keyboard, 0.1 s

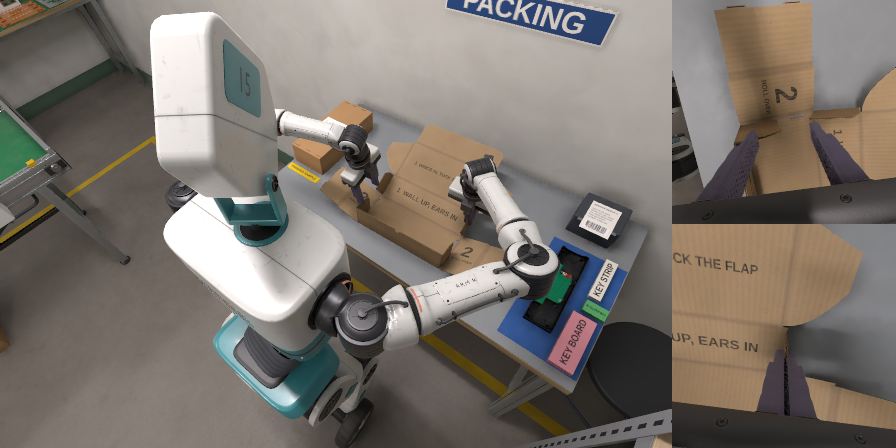R 312 915 642, 14 98 16, 78 0 -63, 2. L 12 878 746, 12 98 16, 61 -20 76, 69. Base. Camera 976, -8 81 58, 99 10 0

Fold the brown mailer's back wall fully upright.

R> a3 r2 s5 i4 l4 x2
